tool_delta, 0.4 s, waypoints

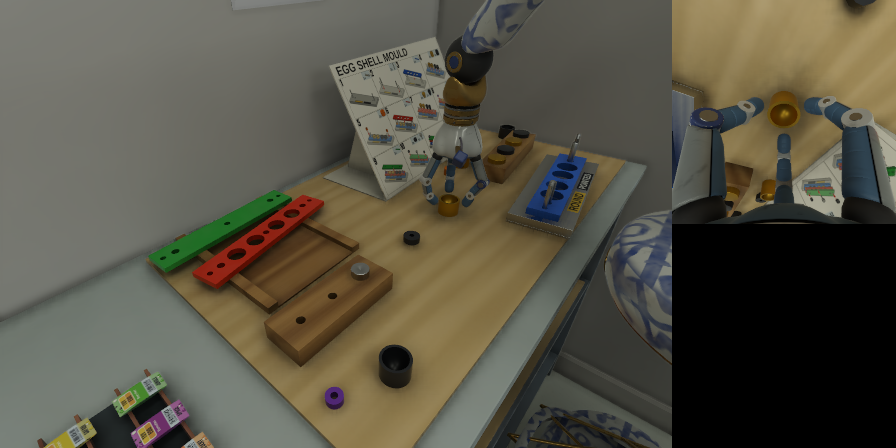R 209 376 657, 0 100 0, -74 0 68, 53, tips 0 -34 147, 30 18 147, -30 17 147. Base. Camera 425, -3 55 83, 100 5 0

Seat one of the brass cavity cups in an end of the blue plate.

R501500513500500500501t500500499i500500500m499500500 B500500500
